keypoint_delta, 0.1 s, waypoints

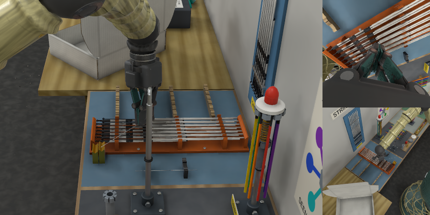R -21 741 1105, 4 98 -19, 77 -15 -62, 0. Camera 820, 2 54 84, 100 -3 0

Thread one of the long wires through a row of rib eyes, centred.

R461499520498502509502504517
